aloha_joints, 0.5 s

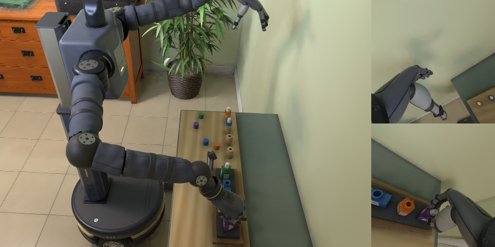R joints 90 82 -106 88 73 -39 29, 537 -551 104, 0 0 -100, 97 -23 0, 20, tips 14 29 124, 24 63 125, 6 64 125, -10 40 59, -21 41 53. L joints 99 16 -56 75 56 -105 46, 625 76 450, 0 0 -100, -100 0 0, 96, tips 15 12 123, 21 -106 124, 4 -106 125, -13 -107 122, -28 -104 102. Torso joints 693. Base. Camera 399 -1105 985, -1 75 -66, 100 3 2
[1.730, 0.271, -0.970, 1.304, 0.978, -1.838, 0.806, 1.00, 0.015, 0.012, 0.123, 0.021, -0.106, 0.124, 0.004, -0.106, 0.125, -0.013, -0.107, 0.122, -0.028, -0.104, 0.102, 1.564, 1.433, -1.855, 1.529, 1.271, -0.686, 0.509, 0.21, 0.014, 0.029, 0.124, 0.024, 0.063, 0.125, 0.006, 0.064, 0.125, -0.010, 0.040, 0.059, -0.021, 0.041, 0.053, 0.693, 0.000, 0.000, 0.000]

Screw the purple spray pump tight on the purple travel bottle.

[1.725, 0.273, -0.971, 1.310, 0.977, -1.836, 0.809, 1.00, 0.015, 0.012, 0.123, 0.021, -0.106, 0.124, 0.004, -0.106, 0.125, -0.013, -0.107, 0.122, -0.028, -0.104, 0.102, 1.578, 1.286, -1.878, 1.579, 0.890, -1.177, 1.555, 0.04, 0.017, 0.051, 0.116, 0.022, 0.051, 0.122, 0.006, 0.053, 0.120, -0.010, 0.042, 0.057, -0.021, 0.041, 0.051, 0.696, 0.000, 0.000, 0.000]
